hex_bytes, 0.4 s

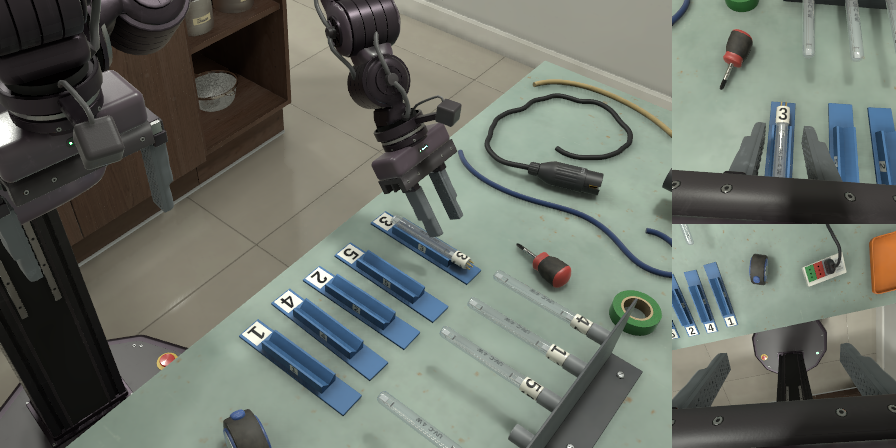R -196 410 407, 0 100 0, -75 0 -66, 110. L 151 672 684, 45 79 -42, -68 0 -73, 36. Camera 748, 0 71 71, 100 0 0

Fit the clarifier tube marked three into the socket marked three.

8008008008008008000007F57F19A4800800800AC0
